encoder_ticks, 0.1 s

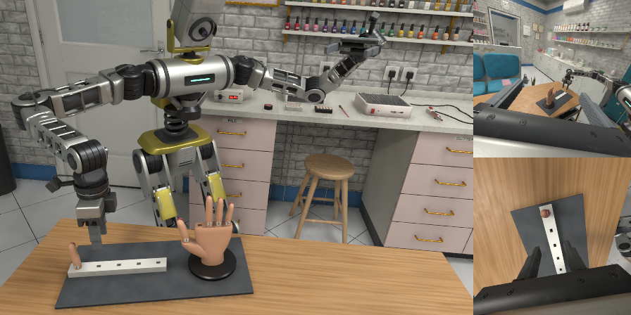R joints 71 75 -75 89 -95 87 132, 426 -456 113, 0 0 -100, -88 47 0, 45. L joints 65 52 -11 79 -49 86 -44, 469 277 498, 23 -97 -7, -97 -23 -7, 110. Torso joints 368. Base. Camera 1105 -602 651, -70 55 -45, 59 80 6
2860,2903,1199,3065,971,3041,3544,45,2789,2644,1918,2952,1485,3025,1553,110,368,0,0,2048

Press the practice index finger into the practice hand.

2843,2958,1204,3045,985,3025,3472,45,2789,2644,1917,2952,1485,3025,1553,110,368,0,0,2048
